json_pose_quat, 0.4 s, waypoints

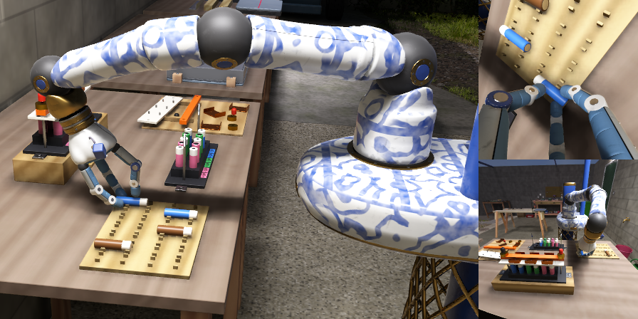R 558 67 28, -46 -2 -89, 89 0 -46, 22, tips 0 -29 147, 14 4 150, -14 4 150. Base. Camera 269 1100 557, 6 -92 -39, -99 -9 5
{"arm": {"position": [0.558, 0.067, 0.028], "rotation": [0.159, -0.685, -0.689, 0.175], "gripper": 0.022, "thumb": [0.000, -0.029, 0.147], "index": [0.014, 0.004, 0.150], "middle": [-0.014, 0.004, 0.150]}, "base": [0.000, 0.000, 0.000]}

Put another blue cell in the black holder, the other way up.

{"arm": {"position": [0.554, 0.058, 0.065], "rotation": [0.140, -0.670, -0.711, 0.163], "gripper": 0.007, "thumb": [0.000, -0.028, 0.146], "index": [-0.001, 0.002, 0.144], "middle": [0.001, 0.003, 0.145]}}
